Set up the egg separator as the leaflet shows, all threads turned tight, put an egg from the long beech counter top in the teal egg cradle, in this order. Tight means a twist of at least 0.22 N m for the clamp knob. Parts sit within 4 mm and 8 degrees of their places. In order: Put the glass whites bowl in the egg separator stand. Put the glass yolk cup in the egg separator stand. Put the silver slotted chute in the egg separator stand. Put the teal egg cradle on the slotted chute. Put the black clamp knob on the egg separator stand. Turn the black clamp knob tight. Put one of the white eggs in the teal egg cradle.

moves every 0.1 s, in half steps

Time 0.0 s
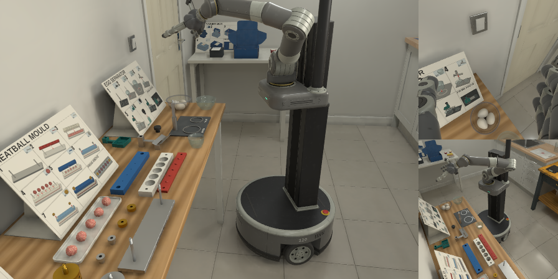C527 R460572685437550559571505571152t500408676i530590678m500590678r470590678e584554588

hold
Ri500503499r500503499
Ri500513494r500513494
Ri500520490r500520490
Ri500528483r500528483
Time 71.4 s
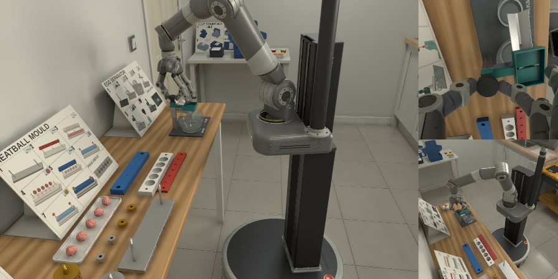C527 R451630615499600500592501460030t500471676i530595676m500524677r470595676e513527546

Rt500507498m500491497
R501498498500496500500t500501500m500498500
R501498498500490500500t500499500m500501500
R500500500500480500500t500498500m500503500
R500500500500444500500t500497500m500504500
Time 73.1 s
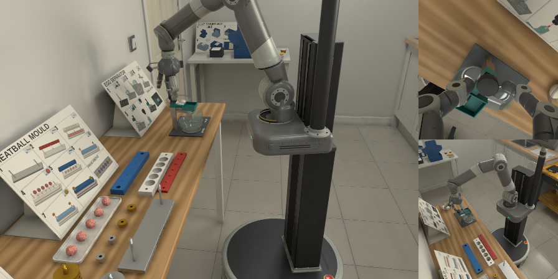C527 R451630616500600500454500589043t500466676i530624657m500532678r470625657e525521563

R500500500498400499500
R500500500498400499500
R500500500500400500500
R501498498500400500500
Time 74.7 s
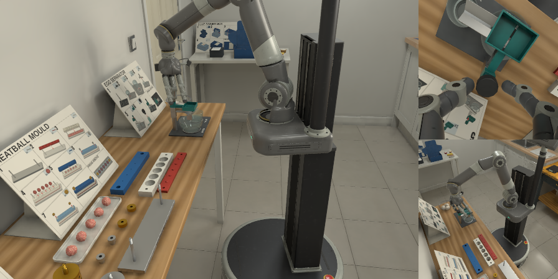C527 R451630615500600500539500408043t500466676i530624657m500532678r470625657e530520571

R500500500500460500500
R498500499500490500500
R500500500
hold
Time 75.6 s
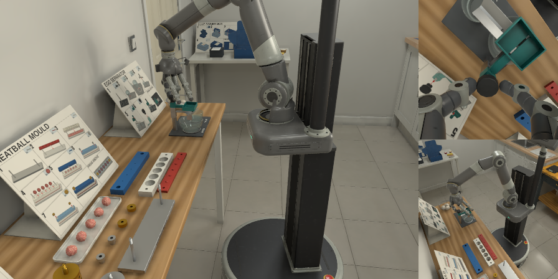C527 R451630615500600500554500416034t500470676i530624657m500527678r470625657e530520572

R501500498500516500500t500507498i500497503m500490497r500496503
R500500500500534500500t500514495i500493506m500481493r500493506
R500500500500564500500t500517494i500493506m500477491r500493506
R500500500500588500500i500492506m500479492r500492506
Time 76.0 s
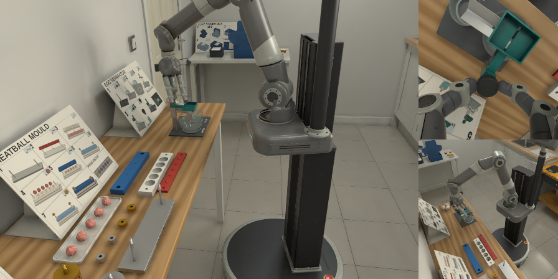C527 R451630615500600500527500404029t500471675i530619662m500524677r470619661e530520571

R500500500500596500500t500517495i500492506m500478493r500492506
R500498500500596500500t500516495i500492506r500492506e491500486
R500498500500596500500i500492505r500492505
R500500500500598500500t500514496i500492505m500479493r500492505
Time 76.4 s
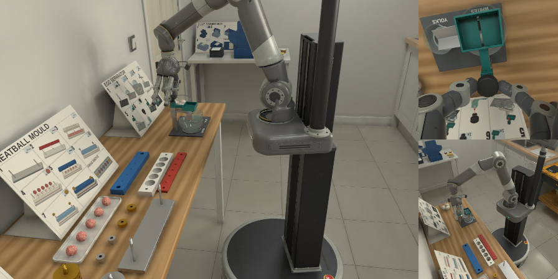C527 R451630615500600500454500411029t500472675i530610669m500524677r470610668e528520569

R500500500500600500500i500492505m500481493r500492505
R500500500500600500500t500513496i500492505m500482494r500492505
R500500500500598500500t500512496m500483494r500493504
R500500500500600500500m500484495r500496502
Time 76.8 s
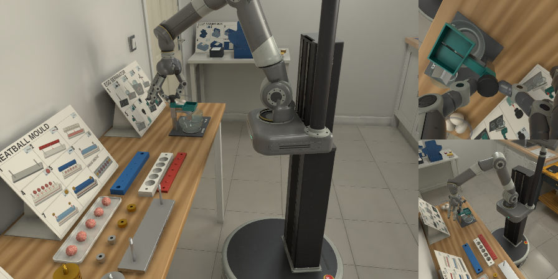C527 R451630615500600500405500469029t500472676i530601674m500524677r470600674e527520567

R502500501500600500500t500511497
R502500501500600500500m500485495r500498500
R500500500500600500500r500498501
R502500501500600500500r500497501
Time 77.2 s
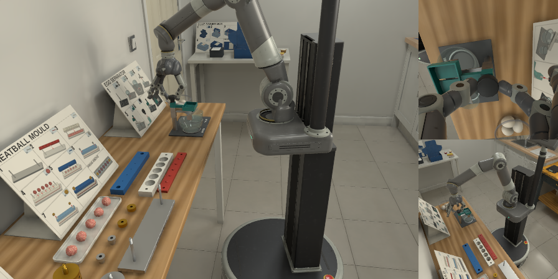C527 R451630616500600500411500545029t500472676i530599675m500524677r470597675e526520565

R502500501500600500500
R502500501498598499500t500510497r500498501
R503500500498598499500m500486495
R503500500500600500500m500485495r500499500
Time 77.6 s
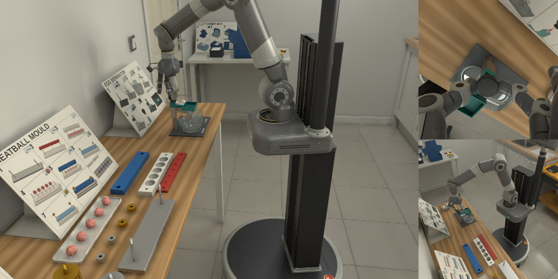C527 R451630616500600500458500591029t500472676i530599675m500524677r470595676e524521563

R503500500500600500500
R503500500500600500500e486506479
R503500500500602500500
R501500498500604500500
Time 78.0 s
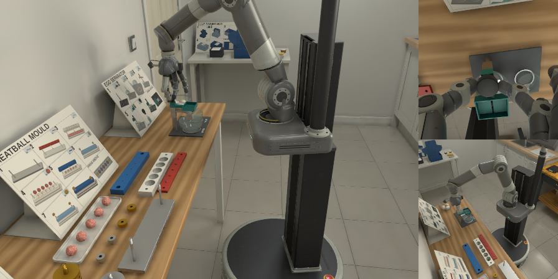C527 R451630616500600500534500594029t500472676i530599675m500524677r470594676e522522558

R501500498500606500500
R501500498500606500500
R501500498500606500500
R501500498500608500500
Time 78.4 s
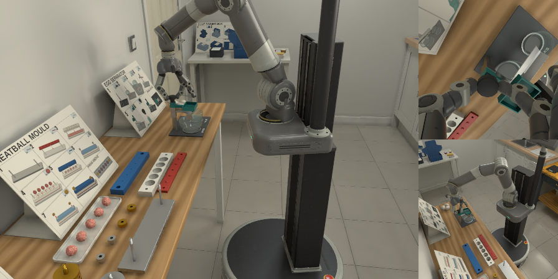C527 R451630616500600500596500528029t500472676i530599675m500524677r470594676e518524553

R501500498500608500500
R501500498500598500500
R501500498500558500500
R501500498500518500500
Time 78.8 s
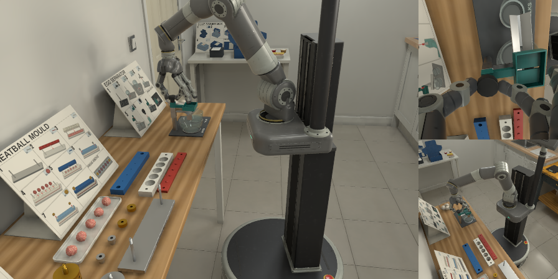C527 R451630615500600500593500462029t500472676i530599675m500524677r470594676e514526547

hold
hold
Rt500508498m500489497
R501500498500496500500t500502499m500497499
R501500498500490500500t500499500m500501500
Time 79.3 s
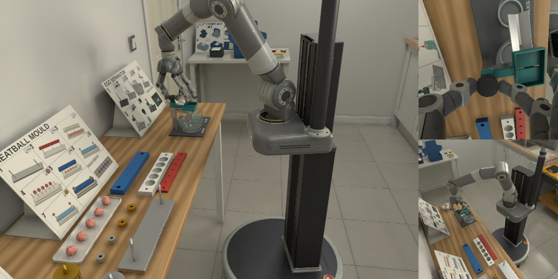C527 R451630615500600500592500462030t500471676i530599675m500524677r470594676e514526547

R500500500500480500500t500498500m500502500
R500500500500444500500t500497500m500504500
R500500500500406500500t500496500m500504500
R502500501500394500500
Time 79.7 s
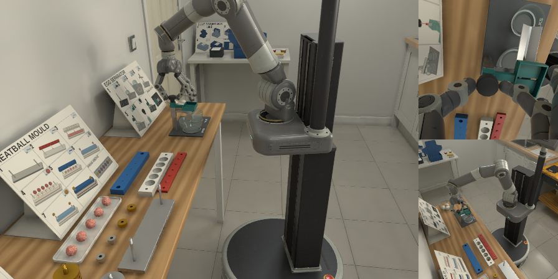C527 R451630615500600500600500503037t500468676i530599675m500528677r470594676e517524551

R500500503500394500500i500512492m500503501r500514493
R499500502500394500500i500518488r500517491
R499498502500394500500i500519487m500502501r500521488
R500498500498396499500i500514489r500518488
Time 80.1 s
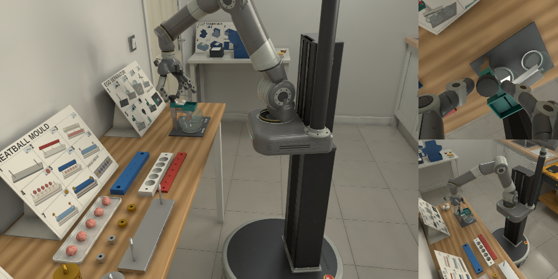C527 R451630616500600501565500576042t500466676i530615665m500531678r470611668e521522557

R498500499498398499500i500509493m500501500r500513490
R498500499499400502500
R500498500499400502500i500503498r500504496
R502498501500400500500r500504496
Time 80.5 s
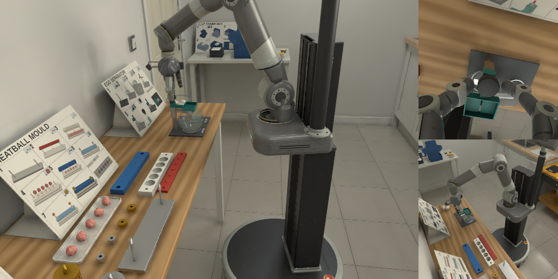C527 R451630615500600500492500600043t500466676i530624657m500532678r470621660e524521562

R499500502500400500500r500504496
R498500499500400500500i500501499r500503497
R500500500500400500500
R500500500500398500500
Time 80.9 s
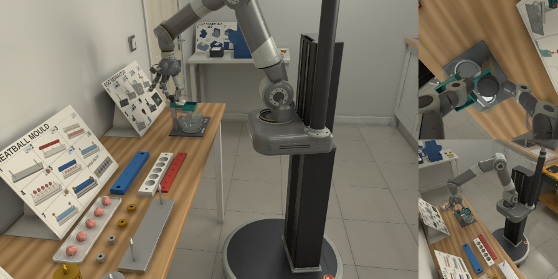C527 R451630615500600500424500565043t500466676i530623658m500532678r470620661e525521565

R500500500500398500500r500503497
R500500500500400500500
R500500500500402500500r500503497
R498500499500404500500r500503497
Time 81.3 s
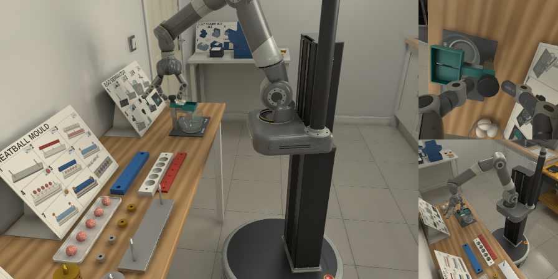C527 R451630615500600500400500491043t500466676i530623658m500532678r470619662e527520567

R500500497500404500500r500503497
R501500498500404500500r500506494
R502500501500404500500
R500500500500404500500
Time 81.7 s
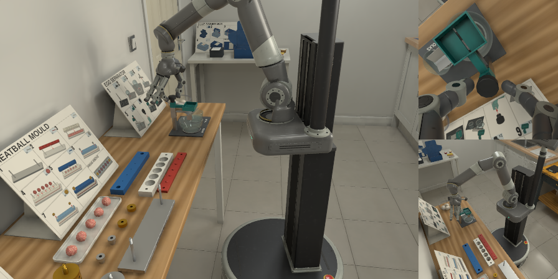C527 R451630615500600500433500426043t500466676i530623658m500532678r470618663e528520569

R501500498500404500500
R501500498500404500500
R502500501500404500500
R502500501500404500500
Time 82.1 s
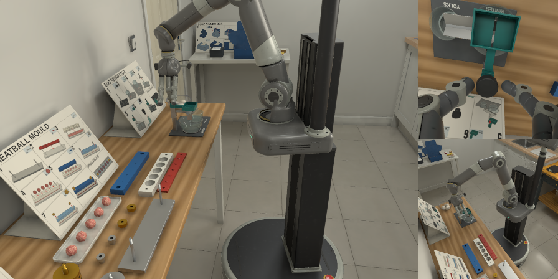C527 R451630615500600500502500400043t500466676i530623658m500532678r470619662e529520571

R500500500500404500500
R500500500500420500500
R500500500500458500500
hold
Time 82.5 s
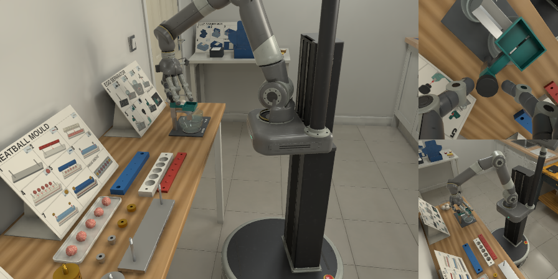C527 R451630615500600500555500417043t500466676i530623658m500532678r470619662e530520572

hold
Rt500503500m500497500
R500500500500504500500t500506500m500494500
hold
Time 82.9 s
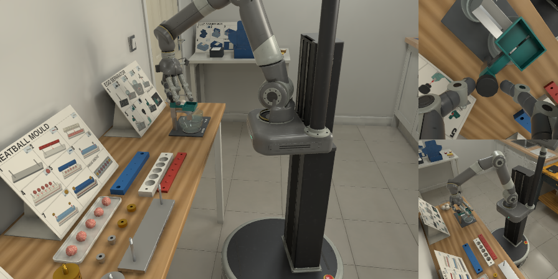C527 R451630615500600500554500416036t500469676i530623658m500528678r470619662e530520572

R500500500500506500500t500506500m500495500
R500500500500514500500t500503499i500501499m500497499
R500500500500528500500t500507498i500498501m500491497r500503497
R501500498500556500500t500510496i500494505m500484494r500499501
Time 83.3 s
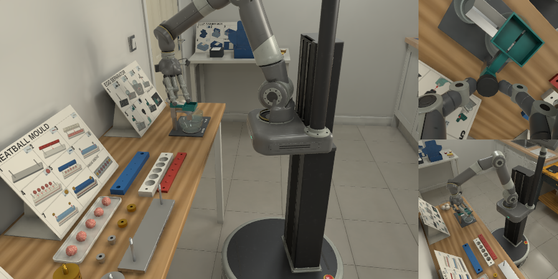C527 R451630615500600500544500410031t500471676i530622660m500525678r470618662e530520572

R500500500500582500500i500492507m500486495r500495504
R500498500500594500500t500512497i500493505m500484495r500494504
R500498500500596500500t500512497i500494504m500483495r500494504e492500484
R500498500500596500500t500513496i500495503m500482494r500494504
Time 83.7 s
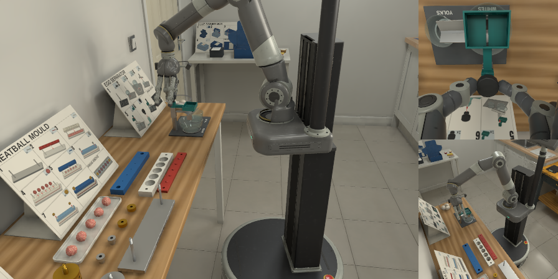C527 R451630615500600500468500405029t500472676i530610668m500524678r470611668e528520570

R501498498500598500500t500512496i500493504m500482494r500492505
R500498500500600500500t500511497i500493504m500485495r500492505
R500498500500600500500t500510497i500493504m500486495
R501498498500600500500i500493504r500496502
